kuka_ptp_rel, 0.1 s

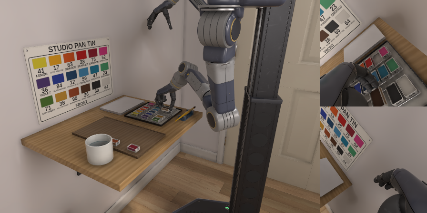R joints 92 88 -45 111 93 -98 18, 366 -383 409, 0 0 -100, 100 0 0, 96, tips 15 -12 123, 21 106 124, 4 106 125, -13 107 122, -28 104 102. L joints 60 -12 -123 101 -34 -77 39, 288 -126 48, 2 -1 -100, -93 35 -2, 34, tips 15 -22 124, 24 -71 125, 6 -71 125, -10 -42 56, -22 -42 51. Torso joints 674. Base. Camera 117 965 495, 17 -91 -37, -98 -18 0

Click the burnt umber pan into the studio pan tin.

L: GRIP(19.3)
